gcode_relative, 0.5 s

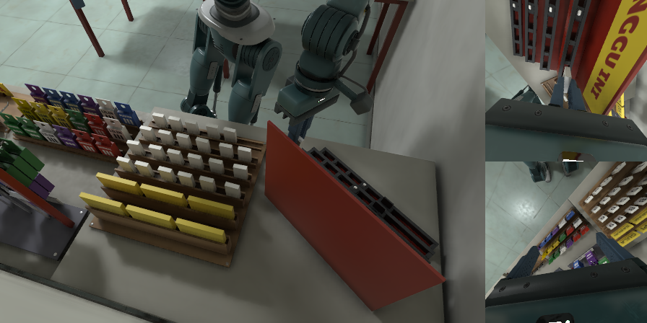R 416 26 374, 0 0 -100, 0 100 0, 110. L 247 557 229, 15 -1 -99, 99 -5 15, 10. Base. Camera 547 776 695, -33 -44 -84, -76 65 -4

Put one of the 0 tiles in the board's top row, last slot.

T2 G91 G1 X0.3 Y-2.3 Z-7.1 A0.0 B0.0 C0.0 S0.1
